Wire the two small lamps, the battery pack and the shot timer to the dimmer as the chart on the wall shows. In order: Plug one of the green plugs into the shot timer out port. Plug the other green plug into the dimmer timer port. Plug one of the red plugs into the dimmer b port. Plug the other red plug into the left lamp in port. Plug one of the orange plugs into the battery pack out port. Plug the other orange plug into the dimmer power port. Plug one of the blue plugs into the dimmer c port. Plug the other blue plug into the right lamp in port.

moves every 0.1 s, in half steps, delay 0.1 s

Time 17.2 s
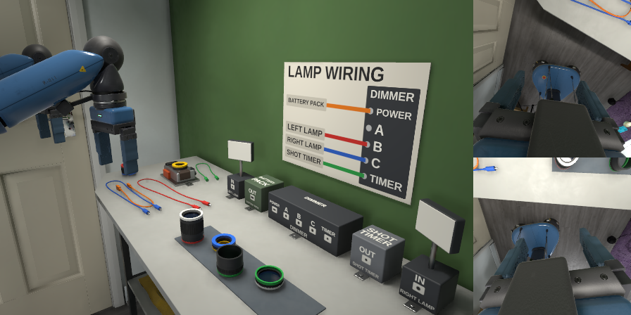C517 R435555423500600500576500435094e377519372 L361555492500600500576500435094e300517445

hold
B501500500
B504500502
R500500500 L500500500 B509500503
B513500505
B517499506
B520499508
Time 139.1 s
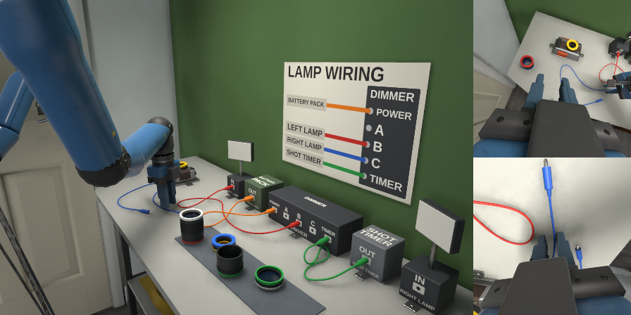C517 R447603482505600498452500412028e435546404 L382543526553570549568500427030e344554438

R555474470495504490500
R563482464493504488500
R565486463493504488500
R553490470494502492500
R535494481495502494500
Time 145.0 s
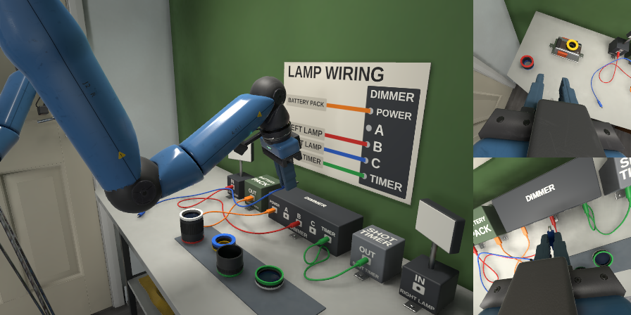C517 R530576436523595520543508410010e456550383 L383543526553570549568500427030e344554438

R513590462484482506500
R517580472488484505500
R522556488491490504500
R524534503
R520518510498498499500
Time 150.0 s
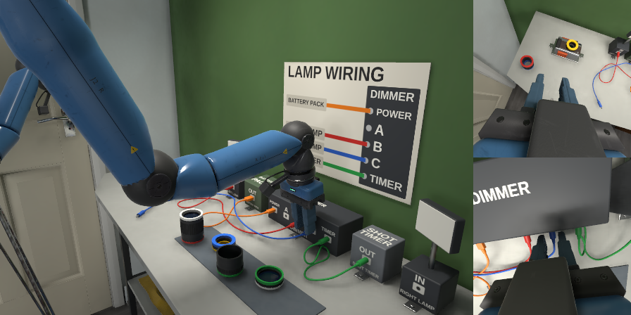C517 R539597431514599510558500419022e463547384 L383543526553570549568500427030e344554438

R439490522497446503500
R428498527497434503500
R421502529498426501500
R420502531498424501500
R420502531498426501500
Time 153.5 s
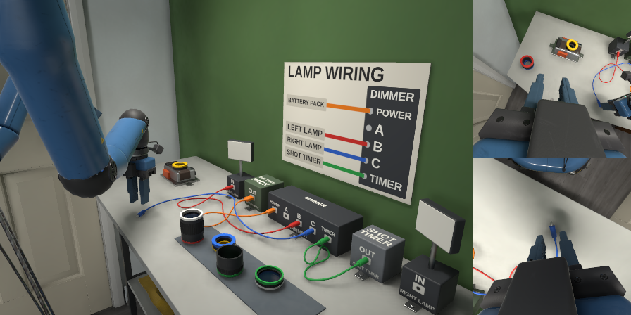C517 R427599475497600492406500534027e430548400 L382543526553570549568500427030e344554438

R500534508477498508500
R499532502489498503500
R501524498
R500514500
hold
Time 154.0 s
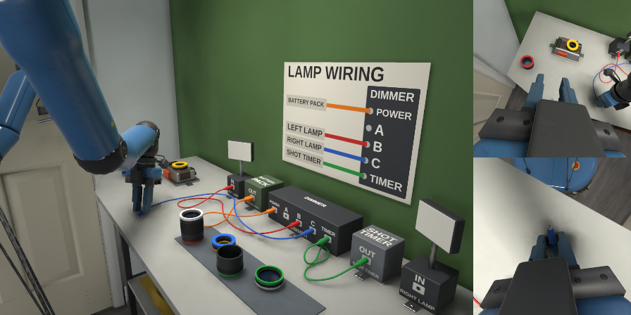C517 R427608477492596474405500531023e431542412 L383543527553570549568500427030e344554438

hold
hold
R500500500500500500476
hold
hold
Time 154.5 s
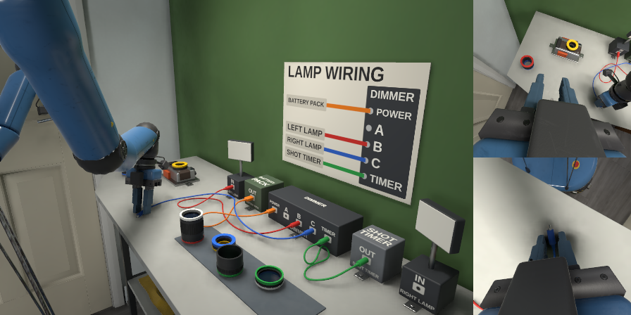C517 R427609477492596475405500531023e431542412 L383543526553570549568500427030e344554438

hold
hold
hold
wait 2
R501492498
R502480499500502500500
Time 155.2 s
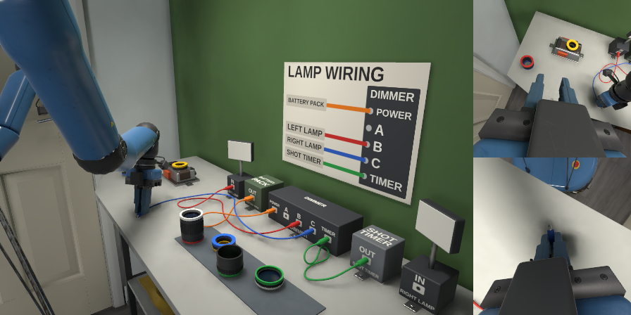C517 R427609477492596475405500531011e431542412 L383543526553570549568500427030e344554438

R514466496503512503500
R528456489507522506500
R549448481510538507500
R569446477514552508500
R581446474518560509500
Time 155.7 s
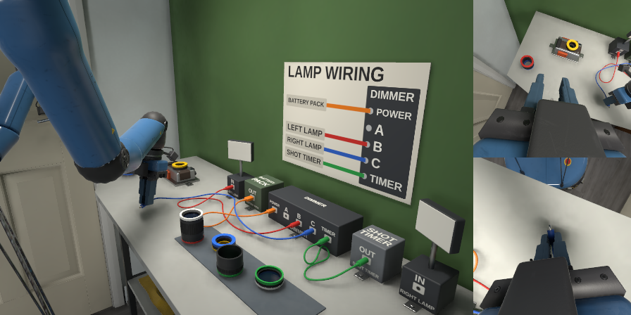C517 R435597474483597484415494552011e436547402 L382543527553570549568500427030e344554438

R586446471521566508500
R588446471522566504500
R589446472523566500500
R591446473521568498500
R593448469520568497500
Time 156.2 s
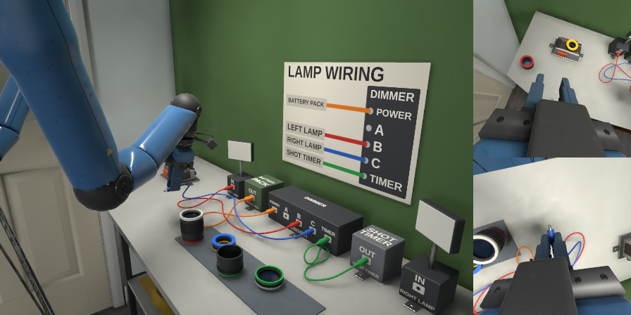C517 R456584467478596514454477586011e440551388 L383543526553570549568500427030e344554438

R593458460515564498500
R592470450508562502500
R590480441505560506500
R589488432504558507500
R587490430504556509500
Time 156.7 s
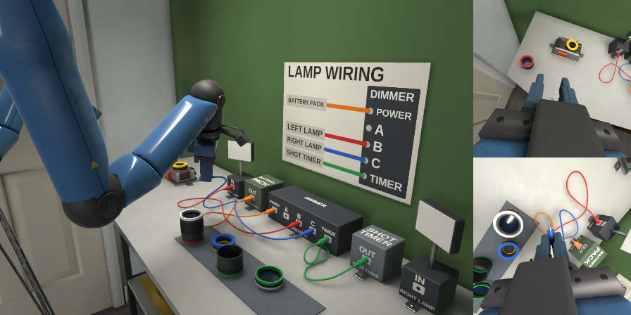C517 R481574454493593535511466593011e440553378 L383543526553570549568500427030e344554438

R587492430504556509500
R587492430504556507500
R588490428504556507500
R590490428506556508500
R590492428507556506500
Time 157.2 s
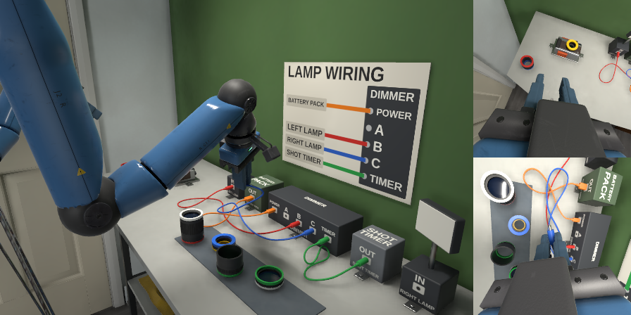C517 R505571435505591540559465572011e442554373 L383543526553570549568500427030e344554438

R590492428509558505500
R590490428510558503500
R592490427508556502500
R590492426508556502500
R586502427508558502500
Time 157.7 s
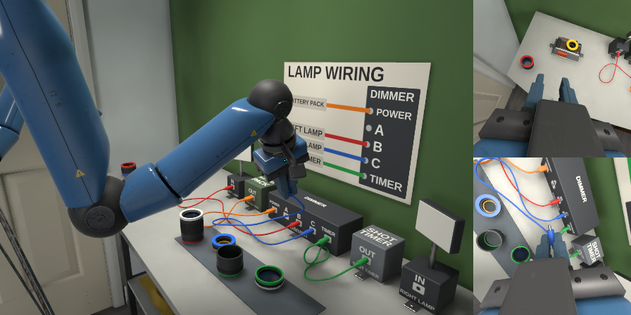C517 R532568413524588541590464524011e449553370 L382543526553570549568500427030e344554438

R582516426505558506500
R574538426500560513500
R567556428496562520500
R560566430498562522500
R559568432500562523500
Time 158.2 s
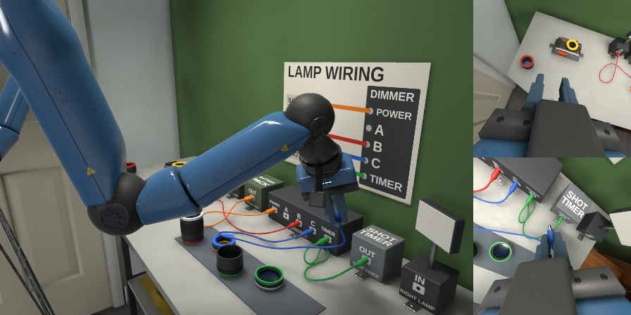C517 R550575394533590527593473475011e456551369 L382543526553570549568500427030e344554438

R558570431503562524500
R557568433505560524500
R554564443506554521500
R552556457508548517500
R546544478505532510500
